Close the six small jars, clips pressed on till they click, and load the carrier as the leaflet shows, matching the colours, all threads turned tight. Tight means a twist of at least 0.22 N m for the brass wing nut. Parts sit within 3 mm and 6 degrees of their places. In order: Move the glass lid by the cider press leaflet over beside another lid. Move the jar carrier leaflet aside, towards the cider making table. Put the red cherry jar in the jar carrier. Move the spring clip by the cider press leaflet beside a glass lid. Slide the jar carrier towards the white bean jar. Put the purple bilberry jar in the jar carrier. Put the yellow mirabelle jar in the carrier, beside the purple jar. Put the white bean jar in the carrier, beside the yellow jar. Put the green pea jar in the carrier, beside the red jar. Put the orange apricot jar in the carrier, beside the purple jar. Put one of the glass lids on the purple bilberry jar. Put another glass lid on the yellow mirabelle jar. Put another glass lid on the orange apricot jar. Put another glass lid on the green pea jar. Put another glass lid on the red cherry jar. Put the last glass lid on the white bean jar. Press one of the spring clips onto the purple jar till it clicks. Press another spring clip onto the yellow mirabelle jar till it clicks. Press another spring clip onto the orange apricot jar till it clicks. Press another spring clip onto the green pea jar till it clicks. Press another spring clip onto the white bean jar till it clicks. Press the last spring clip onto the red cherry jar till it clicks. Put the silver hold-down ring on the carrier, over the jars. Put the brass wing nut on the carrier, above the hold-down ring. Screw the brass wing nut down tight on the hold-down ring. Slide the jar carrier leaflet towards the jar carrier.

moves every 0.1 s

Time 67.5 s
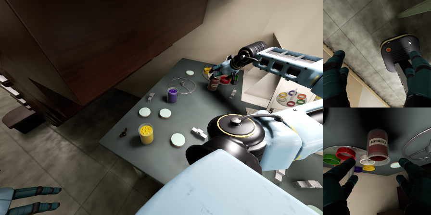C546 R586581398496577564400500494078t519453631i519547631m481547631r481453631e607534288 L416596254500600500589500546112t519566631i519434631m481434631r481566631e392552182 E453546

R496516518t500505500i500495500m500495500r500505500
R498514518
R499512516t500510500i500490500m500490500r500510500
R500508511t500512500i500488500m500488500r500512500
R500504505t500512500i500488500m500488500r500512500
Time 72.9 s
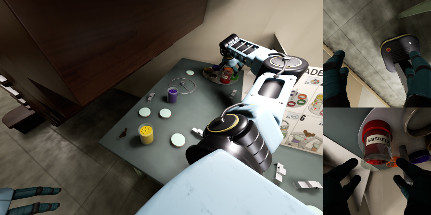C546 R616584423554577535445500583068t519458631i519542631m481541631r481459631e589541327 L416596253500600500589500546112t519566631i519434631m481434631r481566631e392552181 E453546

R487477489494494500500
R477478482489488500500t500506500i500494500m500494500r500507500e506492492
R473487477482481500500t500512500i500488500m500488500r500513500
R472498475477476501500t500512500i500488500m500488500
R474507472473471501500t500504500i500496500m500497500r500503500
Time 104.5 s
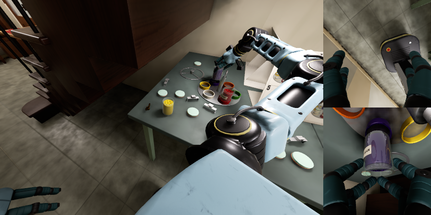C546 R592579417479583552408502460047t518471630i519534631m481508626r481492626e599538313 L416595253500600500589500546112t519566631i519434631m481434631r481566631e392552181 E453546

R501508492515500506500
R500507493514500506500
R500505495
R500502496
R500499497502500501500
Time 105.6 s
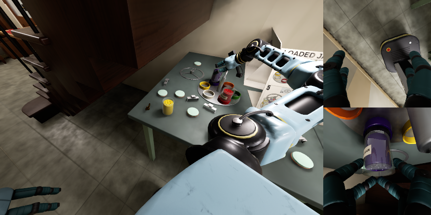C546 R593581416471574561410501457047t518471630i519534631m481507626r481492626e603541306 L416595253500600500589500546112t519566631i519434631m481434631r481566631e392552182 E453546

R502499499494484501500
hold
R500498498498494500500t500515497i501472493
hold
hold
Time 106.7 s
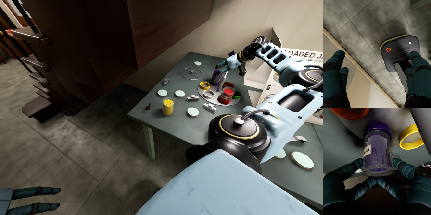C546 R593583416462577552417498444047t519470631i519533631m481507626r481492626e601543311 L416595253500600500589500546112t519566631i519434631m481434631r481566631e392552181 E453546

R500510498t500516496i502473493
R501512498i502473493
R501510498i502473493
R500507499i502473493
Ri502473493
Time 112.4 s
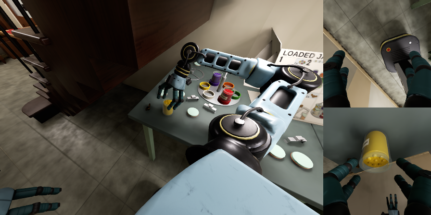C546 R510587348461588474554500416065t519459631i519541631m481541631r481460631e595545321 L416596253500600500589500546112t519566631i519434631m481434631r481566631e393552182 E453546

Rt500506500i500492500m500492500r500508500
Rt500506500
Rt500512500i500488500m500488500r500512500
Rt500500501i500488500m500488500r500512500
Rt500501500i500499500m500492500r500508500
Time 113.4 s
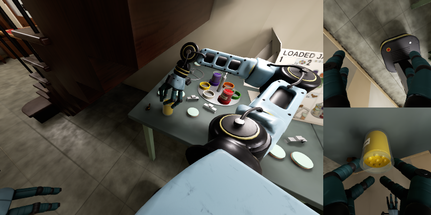C546 R509586348460588474554500416051t519467631i519533631m481511626r481489626e595545321 L416596253500600500589500546112t519566631i519434631m481434631r481566631e393552182 E453546

R507459505500502500500m500495499r500505499
R515453513500505500500m500498500
R530464526500509500500
R542479537500514500500
R552494545500517500500
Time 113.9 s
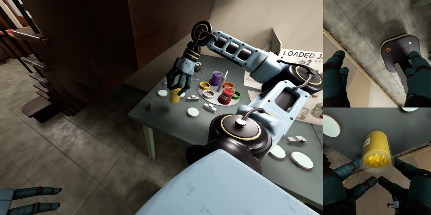C546 R518572357458588478545500411050t519467631i519533631m481508625r481492625e596545320 L416596253500600500589500546112t519566631i519434631m481434631r481566631e393552182 E453546

R556501549500518500500e509500487
R558504550501518499500
R558505551501518499500
R558506551501519499500
R558506550501519499500
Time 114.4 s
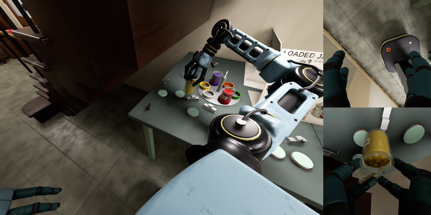C546 R540574377453588489522500403050t519467631i519533631m481508625r481492625e598544316 L416596253500600500589500546112t519566631i519434631m481434631r481566631e392552182 E453546

R558506550501519499500
R558506550501519499500
R557506550501519499500
R554505548501518498500
R546504540501516498500
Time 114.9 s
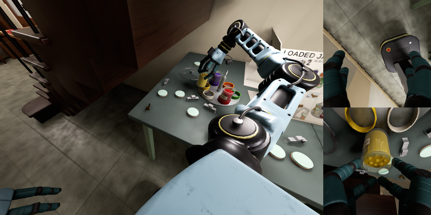C546 R562576398452588501498499400050t519467631i519533631m481508625r481492625e594544322 L416596253500600500589500546112t519566631i519434631m481434631r481566631e392552181 E453546

R535503530501512498500
R522502518501508499500
hold
R505500502
hold
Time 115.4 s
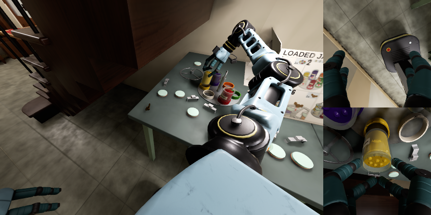C546 R570577404452588505489500401050t519467631i519533631m481508625r481492625e590546327 L416596253500600500589500546112t519566631i519434631m481434631r481566631e392552181 E453546

hold
R500499499500500499500
hold
hold
R500498498
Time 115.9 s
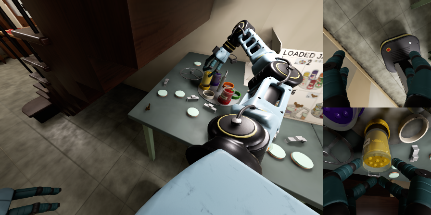C546 R570578405453588505489500401050t519467631i519533631m481508625r481492625e590546327 L416596253500600500589500546112t519566631i519434631m481434631r481566631e392552181 E453546

R500500498500500499500
R501504498
R501508498499500498500
R501512498
R501515498
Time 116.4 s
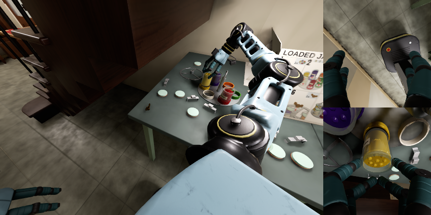C546 R570581404454589504489499401050t519467631i519533631m481508625r481492625e590546327 L416596253500600500589500546112t519566631i519434631m481434631r481566631e392552181 E453546

R500518498
R500516498
R500511498
hold
hold
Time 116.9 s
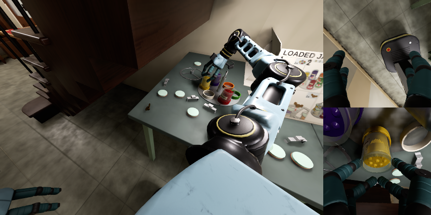C546 R570586404455589504489499401050t519467631i519533631m481508625r481492625e591546326 L416596253500600500589500546112t519566631i519434631m481434631r481566631e392552181 E453546

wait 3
Rt500514498i500479495
Rt500505500i500493499
Rt500499500i500501500m500501500r500499500
Rt500497500i500503500m500503501r500497501
Rt500495500i500505500m500506501r500494501
Rt500488500i500513500m500526505r500474505
Rt500491500i500509500m500527505r500472505
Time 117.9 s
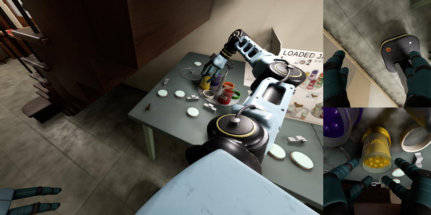C546 R570586404455589504489499401069t518457631i519542631m481522629r481478629e591546326 L416596253500600500589500546112t519566631i519434631m481434631r481566631e392552182 E453546

Rt500498500i500502500m500523503r500477504
Rt500503500m500513501r500487501
Rm500507500r500493500
R500497499t500502500m500504500r500496500
R500488499
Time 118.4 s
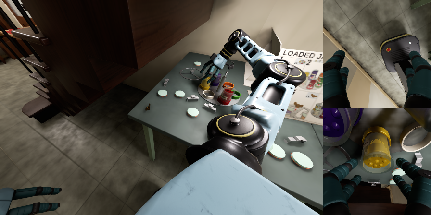C546 R570586404455589504489499401068t518458631i519542631m481540631r481460631e591546326 L416596253500600500589500546112t519566631i519434631m481434631r481566631e392552181 E453546

R500478497
R497469492500497499500r500499500
R493467484500492496500t500501500m500499500r500501500e501501498
R485473470501483492500t500505500i500494500m500493500r500507500
R478483456501476488500t500501500i500500499m500499500r500501500
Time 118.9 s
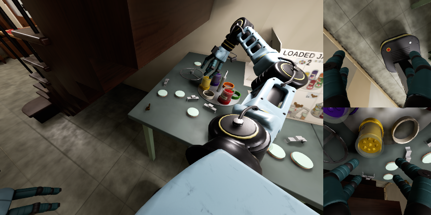C546 R567576399459591500499500400063t518461631i519539631m481538631r481462631e591545325 L416596253500600500589500546112t519566631i519434631m481434631r481566631e392552181 E453546

R473491447501471486500i500499500
R473495445501471486500t500499500i500501500
R477497453501475489500
R483499464501480492500
R490499477
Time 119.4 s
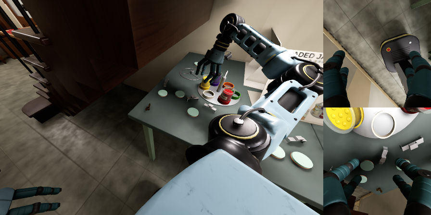C546 R559574381477597492532500405064t518460631i519540631m481539631r481461631e598543317 L416596253500600500589500546112t519566631i519434631m481434631r481566631e393552182 E453546

R495500488500493498500
hold
hold
hold
hold
R500499498 B502504493
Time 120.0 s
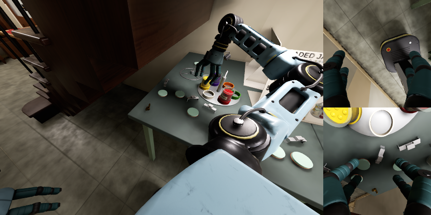C546 R558574379478597491536500407064t518460631i519540631m481540631r481461631e598542316 L416596253500600500589500546112t519566631i519434631m481434631r481566631e392552182 E453546

B507509481
B513515467
B518521455
B522526444
R499499499 B526530434
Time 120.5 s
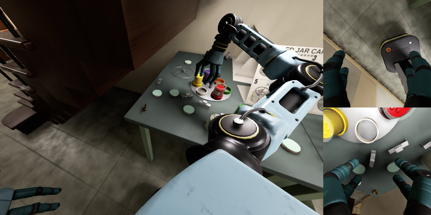C546 R558574379478597491536500407064t518460631i519540631m481540631r481460631e598542316 L416596253500600500589500546112t519566631i519434631m481434631r481566631e392552181 E453546

B529533427
B531535423
B531535421
B531534422
B529533426
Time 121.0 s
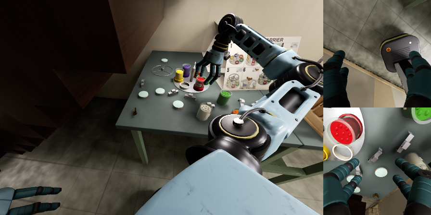C546 R558574379478597491536500407064t518460631i519540631m481540631r481460631e598542317 L416596254500600500589500546112t519566631i519434631m481434631r481566631e393552182 E453546

B527530433
B523527441
B519522452
B514517464
B509510477
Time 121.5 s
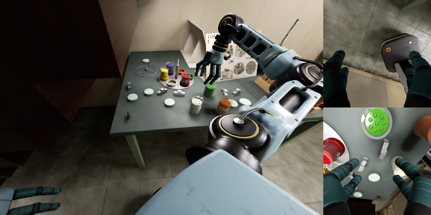C546 R558574379478597491536500407064t518460631i519540631m481540631r481460631e599542316 L417596253500600500589500546112t519566631i519434631m481434631r481566631e393552182 E453546

hold
hold
hold
hold
hold
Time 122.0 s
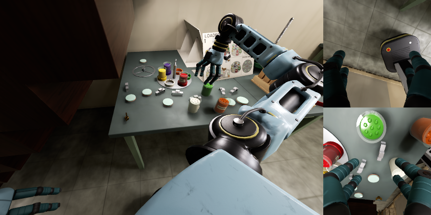C546 R558574379478597491536500407064t518460631i519540631m481540631r481460631e598542316 L416596253500600500589500546112t519566631i519434631m481434631r481566631e392552182 E453546

R499498499 L499499499
R500494499e500495500 L500494499e500495500
R501486499e500486500 L501486499e500486500
R500476498e500477500 L500477499e500477500
R500468498e499472501 L500469498e500471500
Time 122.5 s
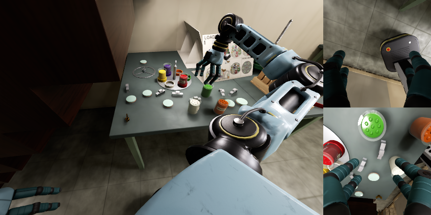C546 R558574379478597491536500407064t518460631i519540631m481540631r481460631e598542316 L416596253500600500589500546112t519566631i519434631m481434631r481566631e392552182 E453546

R500466498e499473502 L500467498e500471501
R500466499e499472502 L500467498e500471501
R500469499e500471501 L500470499e500471501
R500475499e501469499 L500475499e500471500
R500483498e501477498 L500484499
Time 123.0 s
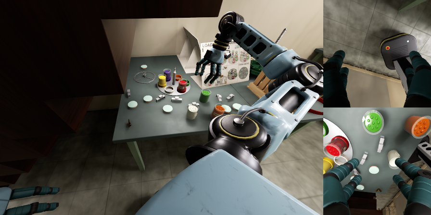C546 R558573379478597491536500407064t518460631i519540631m481540631r481460631e598542316 L416595253500600500589500546112t519566631i519434631m481434631r481566631e392552182 E453546

hold
hold
R500498499
hold
hold
R496507490501495498500
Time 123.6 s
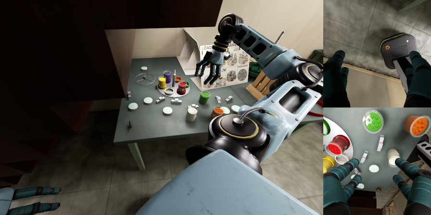C546 R558574379478597491536500407064t518460631i519540631m481540631r481460631e598542316 L416596253500600500589500546112t519566631i519434631m481434631r481566631e392552182 E453546

R491516480502490495500
R484529466504482492500
R479539455506477490500
R476545448508473489500
R476546447508472489500e510498478
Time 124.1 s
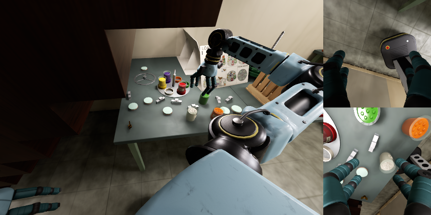C546 R552586367490599494556500417064t518460631i519540631m481540631r481460631e602540309 L416596253500600500589500546112t519566631i519434631m481434631r481566631e392552182 E453546

R479539454507476492500
R484530464505481494500
R490518477503489497500
R495509488
hold
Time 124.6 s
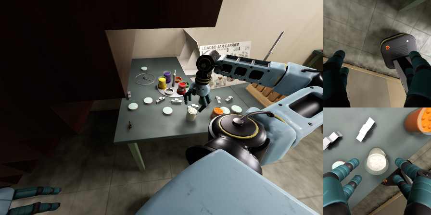C546 R546598354500600500574500433064t518460631i519540631m481540631r481460631e604540304 L416596254500600500589500546112t519566631i519434631m481434631r481566631e393552182 E453546

R500500498500499500500
hold
hold
R500509499
R499518498
R499525498
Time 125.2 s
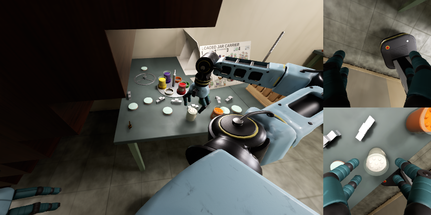C546 R546600354500600500575500434064t518460631i519540631m481540631r481460631e604540304 L416596254500600500589500546112t519566631i519434631m481434631r481566631e393552182 E453546

R500526498t500505500i500495500m500495500r500505500
R500524499
R500522499t500510500i500490500m500489500r500510500
R500515499t500512500i500488500m500488500r500512500
Rt500511500i500488500m500489500r500511500
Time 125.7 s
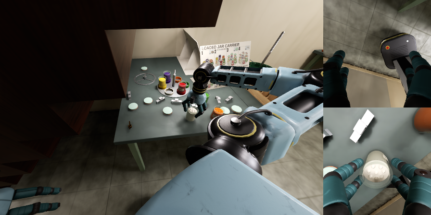C546 R546610354500600500575500434045t518470631i519531631m481530631r481469631e603539306 L416596253500600500589500546112t519566631i519434631m481434631r481566631e393552182 E453546

Rt500503499i500495499m500495499r500506499
Rt500507498i500488497m500486497r500513497
Rt500513496i500480493m500478493r500522493
R501499499
R501489499
R500478500500501500500
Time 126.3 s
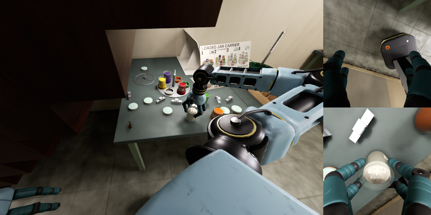C546 R546610354500600500575500434038t519473630i519527631m481527631r481472631e603539305 L416596253500600500589500546112t519566631i519434631m481434631r481566631e393552182 E453546

R495469509501507500500e498504506
R489467521500516500500e492507520
R481473538500527500500e483512538
R474480551500536500500e474516550
R470486560500542500500
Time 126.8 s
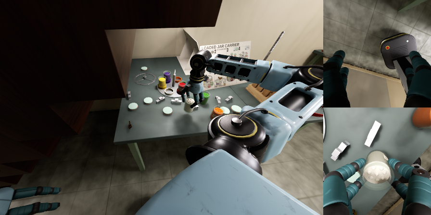C546 R541599364500600500557500418038t519473630i519527631m481527631r481472631e599542314 L416596254500600500589500546112t519566631i519434631m481434631r481566631e392552182 E453546

R468488563501545500500
R467489564501546500500
R467489564501546500500
R466489564501546500500
R467490563502546499500
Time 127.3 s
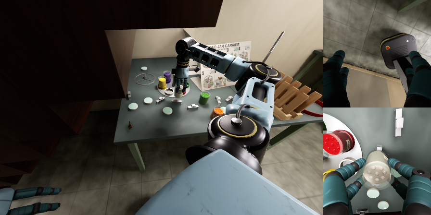C546 R529595390500600499499499400038t519473630i519527630m481527631r481472631e581551335 L416596253500600500589500546112t519566631i519434631m481434631r481566631e393552181 E453546

R468495561502545499500
R471502555502541499500
R479513539502530499500
R487522523502518499500
R495520510502509499500
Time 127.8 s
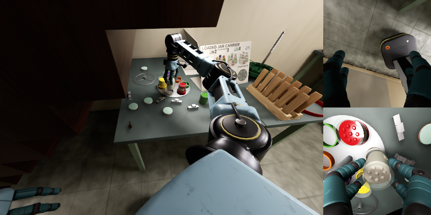C546 R519597409500600498451499413038t519473630i519527630m481527631r481472631e558556345 L417596253500600500589500546112t519566631i519434631m481434631r481566631e393552181 E453546

R499512503
hold
hold
hold
R499502499501500501500
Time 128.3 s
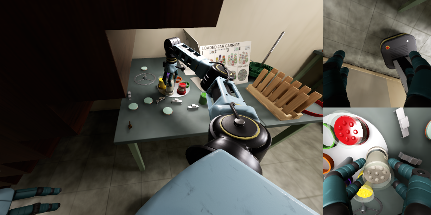C546 R518601411500600500448500414038t519473630i519527630m481527631r481472631e557557346 L416596253500600500589500546112t519566631i519434631m481434631r481566631e393552181 E453546

R499506500
R499510500
R500513500501500501500
R500517499
R500518499
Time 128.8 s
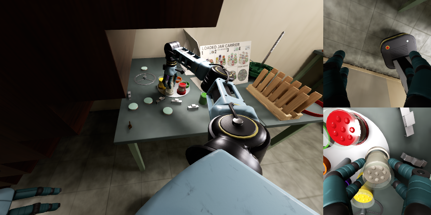C546 R518606411499600501448500414038t519473630i519527630m481527631r481472631e557558345 L416596253500600500589500546112t519566631i519434631m481434631r481566631e393552181 E453546

R500514498
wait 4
R500499499
hold
hold
hold
R500498499i501482495m501480494r501521493
hold
hold
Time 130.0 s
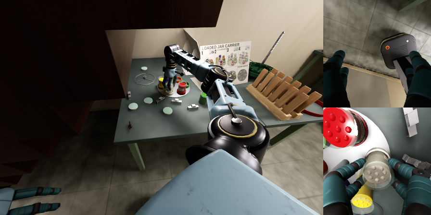C546 R517609411499600501448500414038t519473630i519527630m481527631r481472631e558559345 L416596253500600500589500546112t519566631i519434631m481434631r481566631e393552181 E453546

hold
R500499498t500508498i501487497m501485496r501515496
Rt500502499i500496499m500496499r500504499
Rt500499500i500501500m500501500r500499500
Rt500497500i500503500m500503500r500497500
Rt500495500i500506500m500505500r500495500
Rt500494500i500506500m500506500r500495500
hold
Rm500502500r500498500
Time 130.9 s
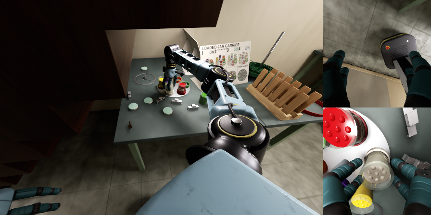C546 R517609411499600501448500415052t519465630i519534631m481534631r481466631e558559345 L416596253500600500589500546112t519566631i519434631m481434631r481566631e393552181 E453546

R501497499t499500500
R501487499t499500501
R501477499
R500467498
R502465497501501500500t500493500i500508500m500508500r500493500
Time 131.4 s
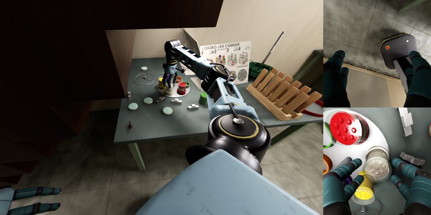C546 R518602411499600501448500415054t518465631i519535631m481535631r481465631e558557345 L416596253500600500589500546112t519566631i519434631m481434631r481566631e393552181 E453546

R511473490503508501500t500488500i500513500m500513500r500488500
R524484482507516503500
R542495472511527506500i500507500m500507500r500493500
R556501463514534509500
R565504457516538510500
